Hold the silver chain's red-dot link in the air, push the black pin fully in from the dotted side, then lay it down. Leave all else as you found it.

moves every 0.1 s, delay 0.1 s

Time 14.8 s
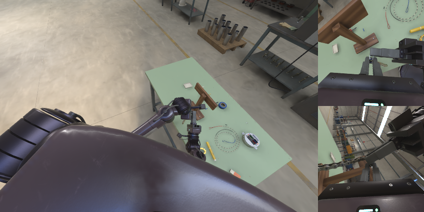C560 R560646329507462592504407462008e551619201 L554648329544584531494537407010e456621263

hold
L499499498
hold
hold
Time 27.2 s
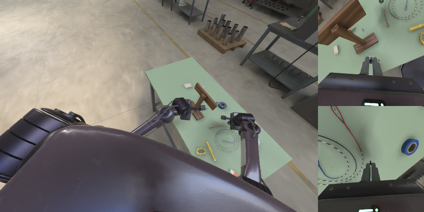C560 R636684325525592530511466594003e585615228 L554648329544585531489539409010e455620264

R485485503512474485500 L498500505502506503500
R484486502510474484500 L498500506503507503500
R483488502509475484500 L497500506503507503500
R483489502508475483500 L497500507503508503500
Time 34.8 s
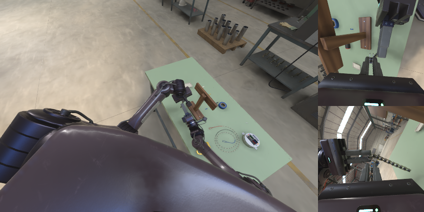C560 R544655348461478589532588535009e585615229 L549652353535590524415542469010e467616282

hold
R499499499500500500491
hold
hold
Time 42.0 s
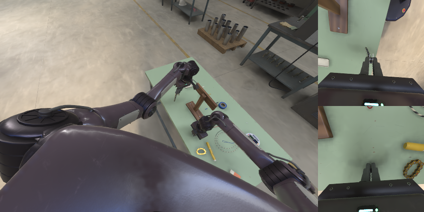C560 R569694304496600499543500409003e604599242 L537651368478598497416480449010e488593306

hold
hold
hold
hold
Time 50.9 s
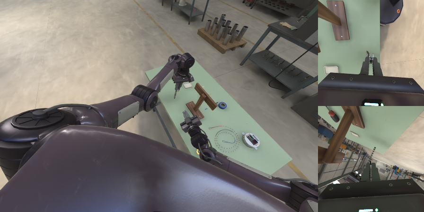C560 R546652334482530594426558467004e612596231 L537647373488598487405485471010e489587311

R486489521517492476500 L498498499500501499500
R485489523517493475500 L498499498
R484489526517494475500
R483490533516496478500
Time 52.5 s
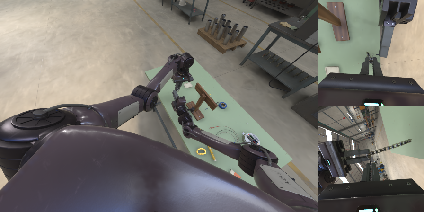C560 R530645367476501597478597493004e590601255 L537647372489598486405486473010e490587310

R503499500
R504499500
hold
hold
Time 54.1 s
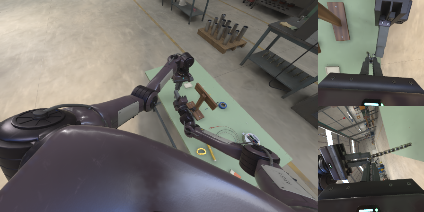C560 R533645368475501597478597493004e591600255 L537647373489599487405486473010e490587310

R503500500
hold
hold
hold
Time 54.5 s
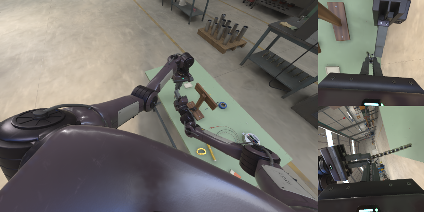C560 R534645368475501597478597493004e591600255 L537647373490599487405486472010e489587310

hold
R500499499
R499499499500501500510
R499499499500500500506
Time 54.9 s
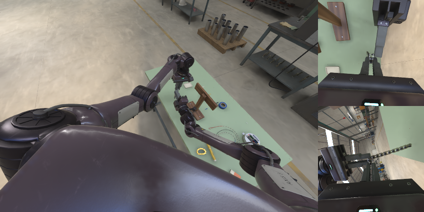C560 R534645368475501597478597493004e591600255 L537647373489599487405486472010e489587310

hold
R500499499
hold
R495498497
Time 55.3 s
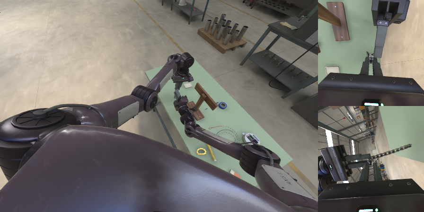C560 R534645368475501597478597493009e591600255 L537647373489598486405486473010e489587310

R492498496
R493498497
hold
hold
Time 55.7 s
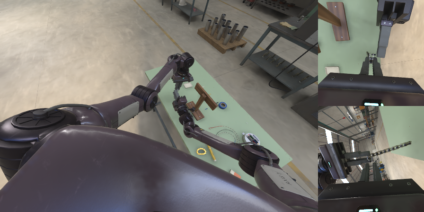C560 R532645367475501597478597493009e590601255 L537647373489598486405486473010e490587310

R500499499500500500491
hold
hold
hold
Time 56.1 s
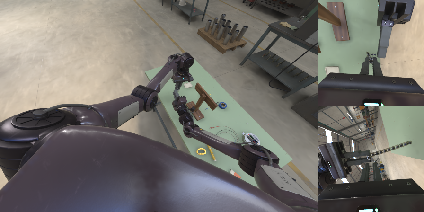C560 R531645367475502597478597493009e590600255 L537647373489598486405486473010e489587310

R500499499
R502499499
R503499500
R503499500
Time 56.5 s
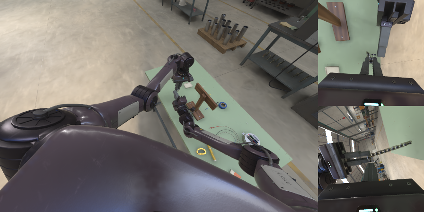C560 R532645367475502597478597493000e591600255 L537647373489598486405486473010e490587310

R504500500
R504500500
R505500500
R506500500
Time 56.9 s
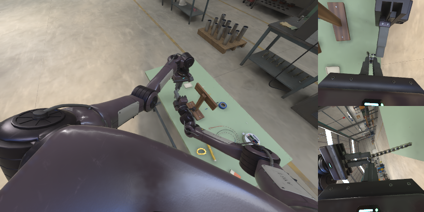C560 R533645368475501597478597493000e591600255 L537647373490599487405486472010e490587310

R507500501
R508501501 L497498497499501501500
R509501501500502499500
R510501502
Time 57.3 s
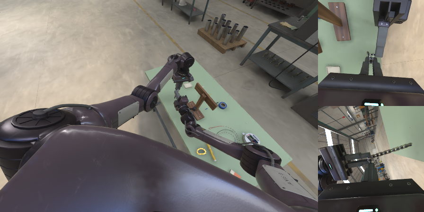C560 R534645368474501596478597493000e591600255 L537647373490599487405487472010e490587310

R508501501
R510501501
R511501502
hold
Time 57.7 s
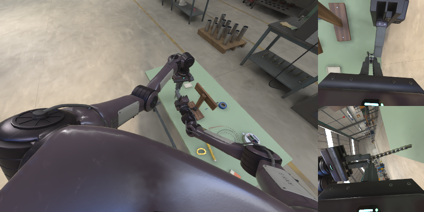C560 R535645368474501596478597493000e592600254 L538646373491599487405487472010e490587310

hold
hold
hold
hold
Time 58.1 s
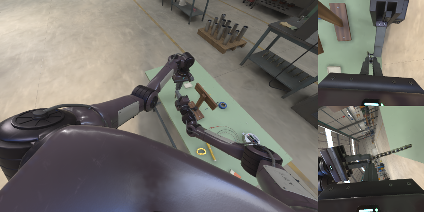C560 R535645368473501596478597493000e592600254 L538646373491599487405487472010e490587310

hold
hold
hold
R504501500
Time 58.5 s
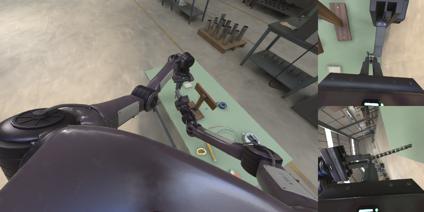C560 R535645368473501596478597493000e592600254 L538646373491599487405487472010e490587310

R499500499
R495499498
R493498495e495500503 L496498499
R496498486e503499498 L498496503503500500500
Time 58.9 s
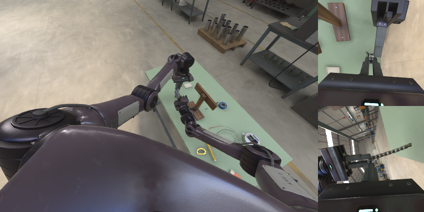C560 R534645368475501597479597493000e591600254 L537647372489598486405486473010e490587311

R503497476e513499491 L500496506506500499500
R511496466e522497484 L501502507510503498500
R517493460e527494479 L503509506513506496500
R520492457e529492476 L504521499512508495500
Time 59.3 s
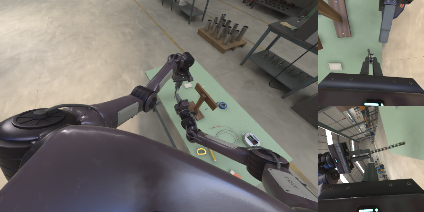C560 R536644359476502597479597493000e597599250 L537647376490599495404489474010e488588310

R521490460e528489476 L504532492510509495500
R520490466e524488479 L504539486506508496500
R518491473e519489483 L503541482503506497500
R515492479 L503542478
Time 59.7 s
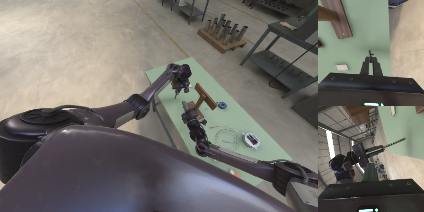C560 R545641342476502597479597493000e610595240 L539660374497599510401498485010e480598306

R512493483 L503541475
R509494487 L503539472
R506495490 L502536471
R504497494 L502530474
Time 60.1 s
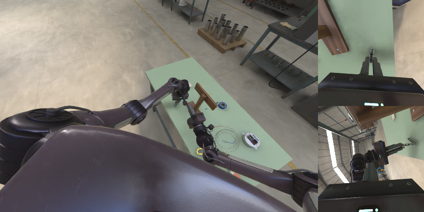C560 R551638334476502597479597493000e616591234 L541679363498599511401499487010e477603301

R502498497 L501524478
L500517483
R499499499 L500511488
L500505494
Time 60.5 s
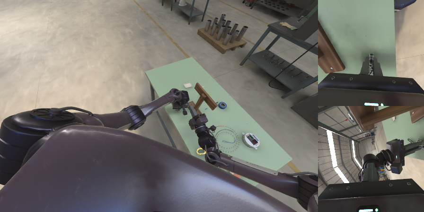C560 R553637333476502597479597493000e617590233 L542690354498599512401500487010e476606298

hold
L498499499
hold
hold
hold
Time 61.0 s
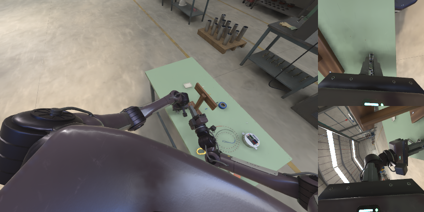C560 R553637333476502597479597493000e617590232 L543692352498599512401500487010e476607297

hold
R498499500 L499499500
hold
hold
hold
L498500499500500500521
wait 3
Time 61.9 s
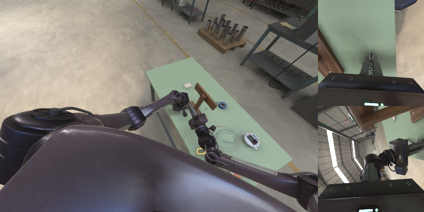C560 R553637333476502597479597493000e617590233 L543692353498599511401500487010e476606297

hold
hold
L499494499
L499487499
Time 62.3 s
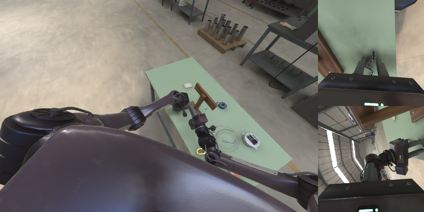C560 R553637333476502597479597493000e617590232 L542692352498599511401500487031e476606297

L499478499
L499468499
L499462499e500501498
L499460499
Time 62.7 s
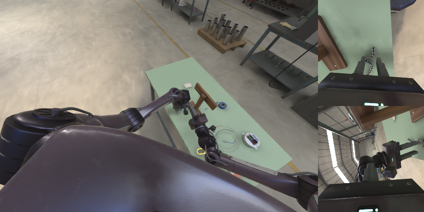C560 R553637333476501597479597493000e617590232 L542683352498599512401500487031e474608295

L499466500
L500475500
L499485499
L498493499
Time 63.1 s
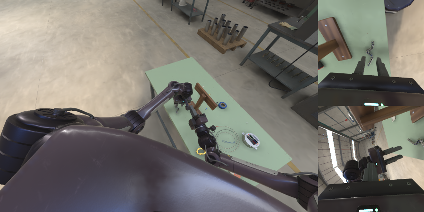C560 R553637333476501597479597493000e617590233 L543668353499599512401500487031e476609292

L499498499
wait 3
R498499499500500500530
hold
R499500499
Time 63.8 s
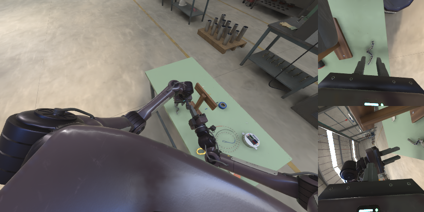C560 R552637333476502597478597493000e617590233 L542667353498599511401500487031e476609292

hold
hold
hold
hold
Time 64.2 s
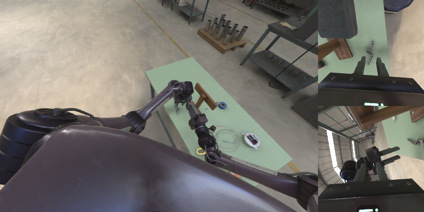C560 R553637333476502597478597493030e617590232 L543667353498599511401500487031e476609292

hold
hold
hold
hold
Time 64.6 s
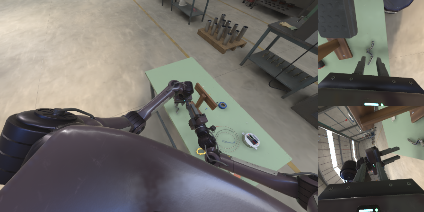C560 R553637333476502597478597493030e617590232 L543667353498599511401500487031e476609292

hold
hold
hold
hold
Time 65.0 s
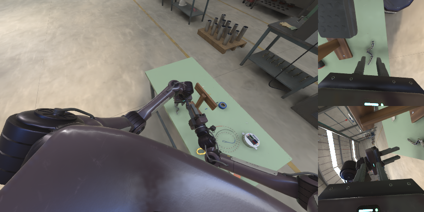C560 R553637333476502597478597493030e617590232 L543667353498599511401500487031e476609292

done
